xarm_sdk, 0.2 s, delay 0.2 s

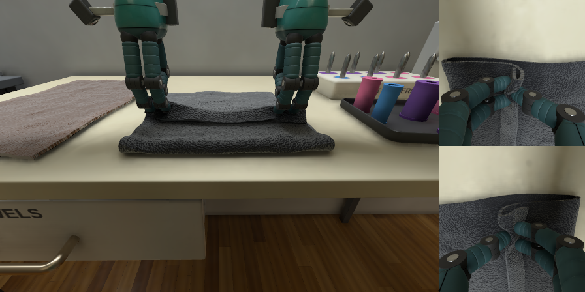R 474 -102 840, -1 -1 -100, -100 0 1, 4, tips 0 -10 143, 12 11 145, -12 11 145. L 472 94 842, 0 -1 -100, 100 0 0, 0, tips 0 7 141, 12 -9 144, -12 -8 144. Base. Head 0 30. Camera 185 0 929, 87 0 -50, 0 -100 0
right.set_servo_cartesian([473.8, -102.0, 840.0, 179.4, -0.5, -90.0])
right.set_gripper_position(27)
right.move_thumb(0.0, -10.3, 143.3)
right.move_index(11.5, 10.7, 145.3)
right.move_middle(-11.5, 11.0, 145.3)
left.set_servo_cartesian([472.3, 93.9, 841.8, -179.9, 0.5, 89.9])
left.set_gripper_position(0)
left.move_thumb(0.0, 7.1, 141.1)
left.move_index(11.5, -8.5, 144.2)
left.move_middle(-11.5, -7.8, 143.8)
base.move(0.0, 0.0, 0.0)
head.move(0.0, 29.9)

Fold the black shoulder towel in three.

right.set_servo_cartesian([478.5, -102.2, 842.7, 179.4, -0.5, -89.4])
right.set_gripper_position(336)
right.move_thumb(0.0, -34.4, 145.5)
right.move_index(11.5, 33.4, 146.6)
right.move_middle(-11.5, 33.3, 146.8)
left.set_servo_cartesian([476.9, 93.4, 844.6, -179.9, 1.0, 89.9])
left.set_gripper_position(341)
left.move_thumb(0.0, 34.7, 145.5)
left.move_index(11.5, -33.5, 146.8)
left.move_middle(-11.5, -33.5, 146.4)
base.move(-0.1, 0.0, 0.0)
head.move(0.1, 29.8)
